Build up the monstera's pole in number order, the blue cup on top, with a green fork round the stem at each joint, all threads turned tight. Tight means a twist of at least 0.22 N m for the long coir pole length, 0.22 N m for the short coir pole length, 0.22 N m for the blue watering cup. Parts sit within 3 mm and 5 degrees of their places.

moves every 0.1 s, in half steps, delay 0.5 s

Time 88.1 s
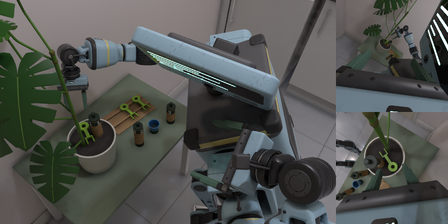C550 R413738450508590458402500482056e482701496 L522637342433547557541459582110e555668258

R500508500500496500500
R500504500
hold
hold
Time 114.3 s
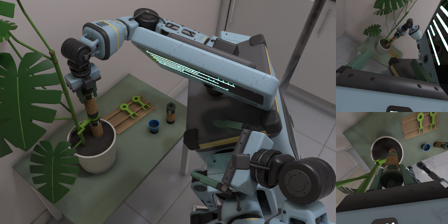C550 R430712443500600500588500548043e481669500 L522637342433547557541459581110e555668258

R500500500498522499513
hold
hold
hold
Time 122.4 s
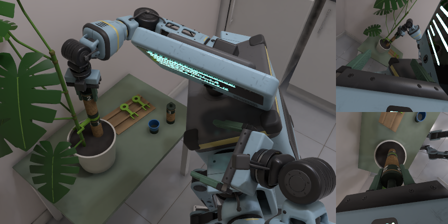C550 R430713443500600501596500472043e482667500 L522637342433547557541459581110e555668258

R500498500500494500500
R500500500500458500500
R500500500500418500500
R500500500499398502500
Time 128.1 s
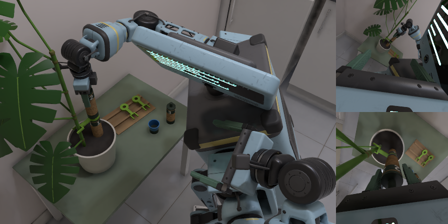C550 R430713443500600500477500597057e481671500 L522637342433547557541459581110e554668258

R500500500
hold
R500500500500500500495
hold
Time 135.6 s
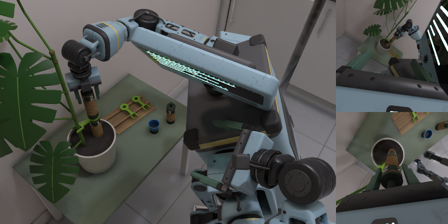C550 R430714443500600500593500536056e481670500 L522637342433547557541459581110e555668258

R500500500500588500500e503488502
R500500500500608500500
R499500502500604500500
R500500503500568500500
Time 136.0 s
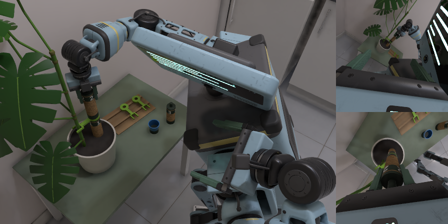C550 R430714443501600500594500535043e481670500 L522637342433547557541459581110e555668258

hold
hold
hold
R502500501500504500514
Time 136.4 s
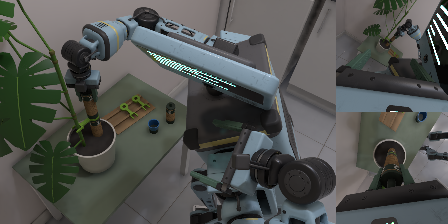C550 R430714443500600500597500475044e481668500 L522637342433547557541459581110e554668258

hold
R500500500
hold
hold
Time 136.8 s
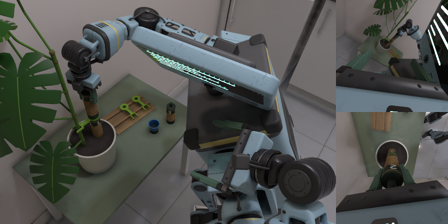C550 R430714443500600500590500457044e482668500 L522637342433547557541459581110e554668258

hold
hold
R500500500500454500500
R500500500500406500500
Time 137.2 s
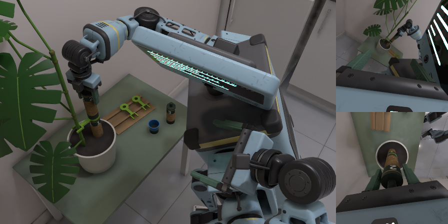C550 R430714443500600500590500456058e482668500 L522637342433547557541459581110e554668258

R500500500500392500500
R500500500500392500500
R500500500499390502500
R498500503499396502500
R483498517502430501500
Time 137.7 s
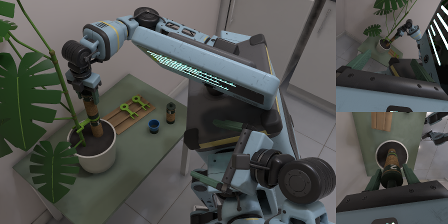C550 R430714443500600500598500478058e481669500 L522637342433547557541459581110e554668258

R465496532502462501500
R457498543499472502500
R458502551500470503503
R477506550501466506500
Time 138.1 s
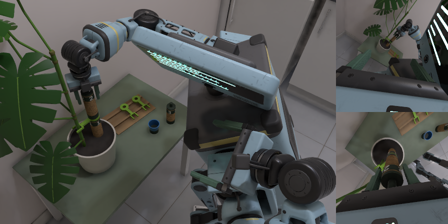C550 R430714443500600499582500557058e481670500 L522637342433547557541459581110e554668258

R494510543503464507500
R505512538503462507500
R510514534503462507500
R513516534500464507500
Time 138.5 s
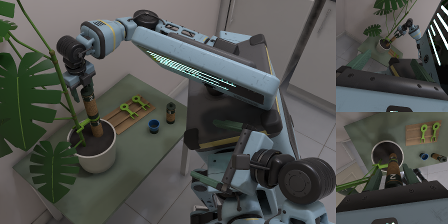C550 R422714451500600500560500580058e481671500 L522637342433547557541459581110e554668258

R514520532500464507500e527508544
R516524533500464507500e525506540
R516526533501464506500
R516532533500462507500
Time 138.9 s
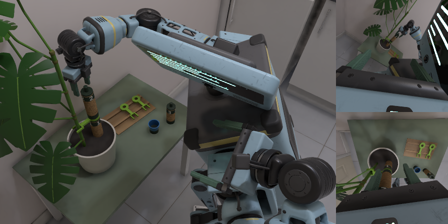C550 R421716460496600501535501594061e485673508 L522637342433547557541459581110e554668258

R516538533498462506500
R516540533497464505500
R517542532495464507500
R517544532495464507500
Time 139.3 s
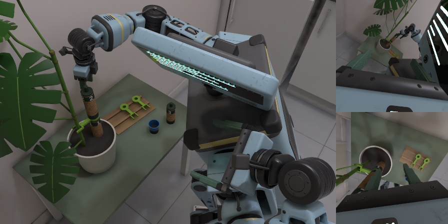C550 R425720468490600499508502600061e491675517 L522637342433547557541459581110e555668258

R515546530495464507500
R516548529495464507500
R516548529494462505500
R516548529495462504500
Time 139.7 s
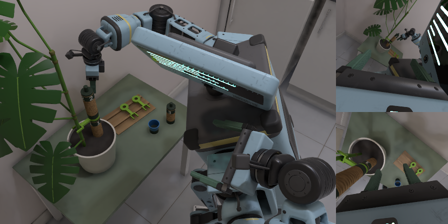C550 R428729475487599494479503598061e498680525 L522637342433547557541459581110e555668258

R515550530495464507500
R516550529494464505500
R516550529494464505500
R516550529494462505500
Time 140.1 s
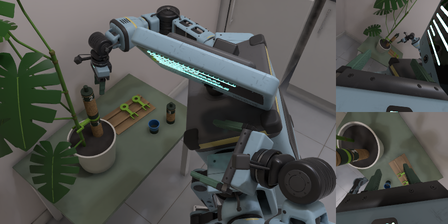C550 R432739481485598486453505588061e506686532 L522637342433547557541459581110e555668258

R516552529494462505500
R516550529494464505500
R516550529494464505500e515514506
R516552529494464505500e506512502
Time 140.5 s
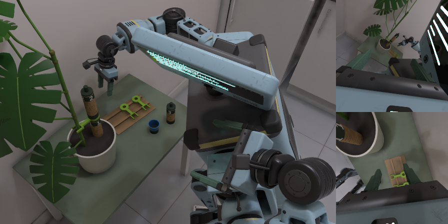C550 R436750488487597478430507571061e512691536 L522637342433547557541459581110e555668258

R516552529495464504500
R518554530494462505500
R518554530495462507500
R520554531495464507500
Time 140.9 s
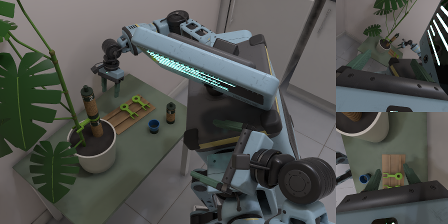C550 R440761494491595469413507548061e516695537 L522637342433547557541459581110e555668258

R518552530494464505500
R520554531494464505500
R516552529495468504500
R514540522498476503500
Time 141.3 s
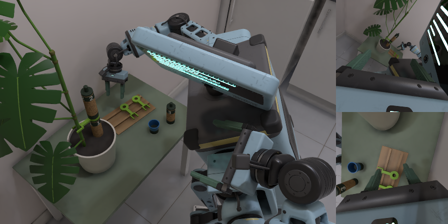C550 R444773501497593463402505521061e517699537 L522637342433547557541459581110e555668258

R508524513498484503500
R504512508499492502500
R500504503500496500500
hold
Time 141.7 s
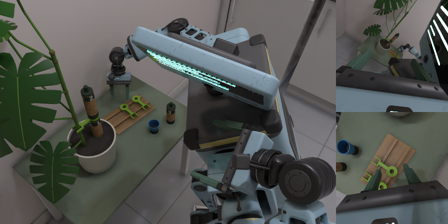C550 R448785508504591459400502494061e516705535 L522637342433547557541459581110e555668258

hold
hold
R502520494
R503540490502500501500
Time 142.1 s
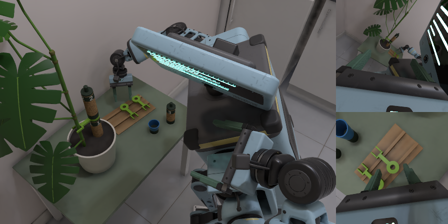C550 R450790510507590458401500484061e516707533 L522637342433547557541459581110e555668258

R504542491
R502534494
R500530497
R500526500
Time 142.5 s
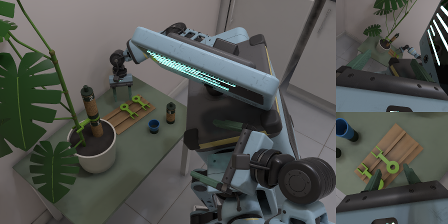C550 R450791510507590458401500483061e515708533 L522637342433547557541459581110e555668258

R500516500
hold
hold
R500500500500500500479
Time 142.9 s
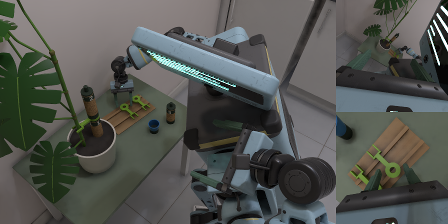C550 R450800508507591459401500483061e514712530 L522637342433547557541459581110e555668258

hold
hold
hold
hold
R500500500500500500495
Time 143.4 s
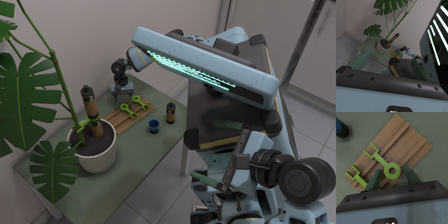C550 R450802508507591459401500483060e513713529 L522637342433547557541459581110e555668258

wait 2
R499492502 L500494500
R496476502e507492497 L503480500e501482498
R494458501500500503500e512484494 L506464499500500503500e504466498
R496450499e513474489 L504456501e508458499
R500454500e508472486 L502456501e507454497
R503468500e502476480 L497464500e495458497
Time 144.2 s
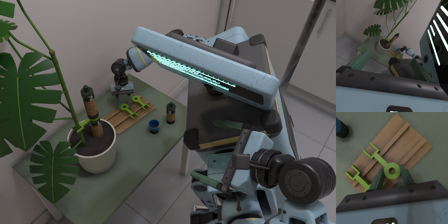C550 R450802508507591459401500483043e514713530 L522637342433547557541459581110e555667258

R506488499500500497500e501490481 L493482500500500497500e491474496
R507504497e501504488 L493498500
R506508499e501508498
hold
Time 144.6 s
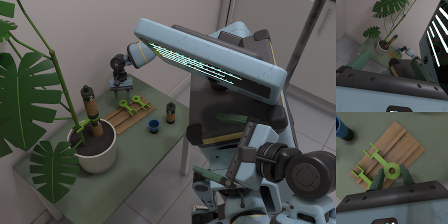C550 R449792508506591459401499483043e516708528 L523629342433546558542460581110e557658258

hold
hold
R501480488500508500500
R504456473500516500500
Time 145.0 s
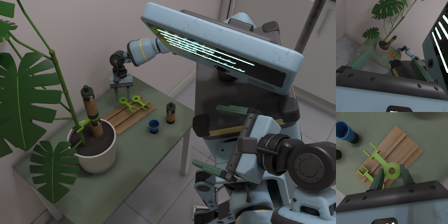C550 R450790508507591458401500483043e516707525 L522626342433547557541459581110e555655257

R507434459500522500500
R510422448498528499500
R509414443498532499500
R509410443498534499500
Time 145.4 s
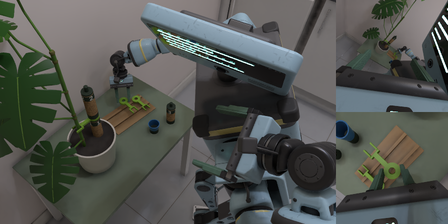C550 R450789508507591458401500484043e517706526 L522626342433547557541459581110e556655257

R509410443498534499500
R508412444498534499500
R509412443498534499500
R511414444498534499500
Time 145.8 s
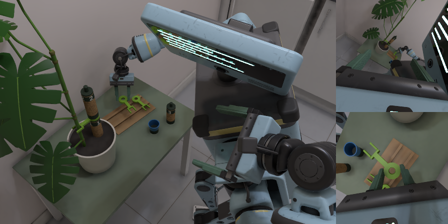C550 R452775498499591458400500503043e526699535 L522625342433547557541459581110e556655257

R509412443498534499500
R509414445498534499500
R507414446498534499500
R505412445500536500500
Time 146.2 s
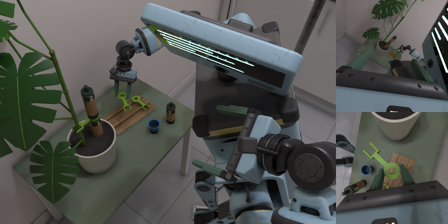C550 R453755486488591460404500528043e530692539 L522625342433547557541459581110e556655257

R499414446500536500500e457480484
R495414445498536499500e446476479
R491416447498536499500
R487420449498536499500
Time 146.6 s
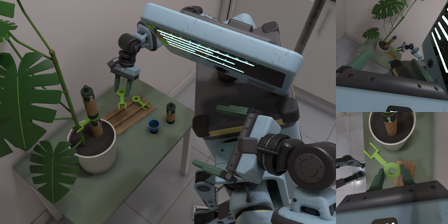C550 R455736473478591464415500552043e528688540 L522625342433547557541459581110e556655257

R476420451500536500500
R469426454500536500500
R463434459500536500500
R458444465500532500500
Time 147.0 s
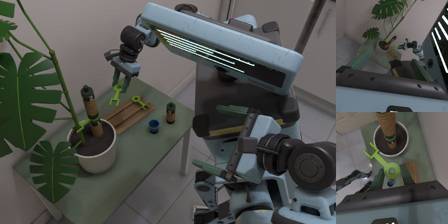C550 R454717461469591471432500573043e517684535 L522626342433547557541459582110e556655257

R466458476500522500500
R479476485498514499500
R490488493500508500500
R495494497
